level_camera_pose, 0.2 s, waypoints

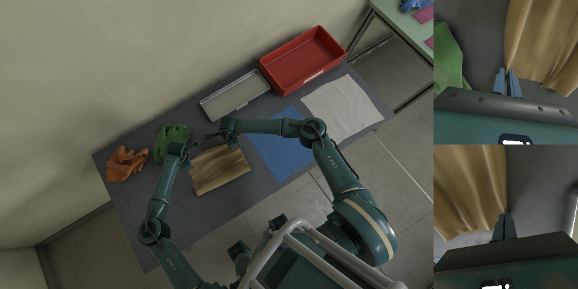R -37 1110 360, -1 100 0, -45 0 89, 2. L -231 1111 268, 0 100 1, 44 1 -90, 7. Base. Camera 1133, -8 95 30, 100 9 0
R491778340499600500455500589002 L442778317500600501544501410007 B500500500

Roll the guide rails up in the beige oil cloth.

R492773338498600502455498589000 L443773315499600503544503410007
